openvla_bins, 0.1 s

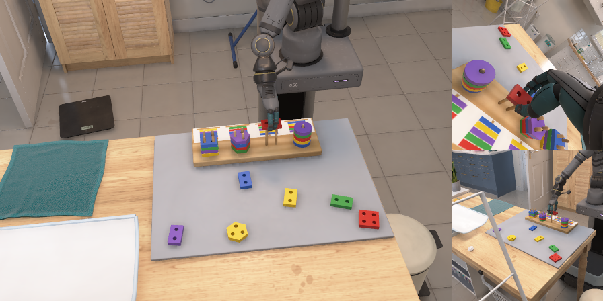R 130 -81 1408, 5 71 70, 7 70 -71, 29, tips 12 18 104, 17 60 105, 4 61 105. Base. Camera 1813, -5 -71 -70

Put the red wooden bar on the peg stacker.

128 128 129 128 128 128 47 128 128 128 128 128 128 128 128 128 128 128 128
